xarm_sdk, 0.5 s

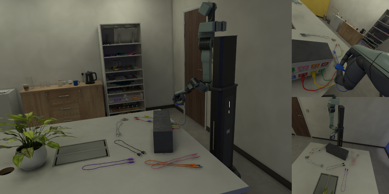R 129 320 977, 8 15 -98, 99 12 10, 6, tips 23 37 129, 24 71 131, 8 54 75, -13 52 67. Base. Camera -1241 1668 1574, 78 -57 -26, -60 -80 -5
arm.set_servo_cartesian([129.2, 320.4, 976.5, 174.3, -8.2, 97.9])
arm.set_gripper_position(47)
arm.move_thumb(22.5, 37.0, 128.5)
arm.move_index(24.1, 71.1, 130.7)
arm.move_middle(8.3, 53.8, 75.2)
arm.move_ring(-13.4, 52.2, 67.1)
base.move(0.0, 0.0, 0.0)

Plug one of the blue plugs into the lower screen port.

arm.set_servo_cartesian([54.6, 353.5, 886.8, 179.9, -8.4, 93.0])
arm.set_gripper_position(0)
arm.move_thumb(24.7, 49.9, 123.5)
arm.move_index(26.4, 59.1, 123.8)
arm.move_middle(8.3, 53.8, 75.9)
arm.move_ring(-13.3, 52.0, 67.6)
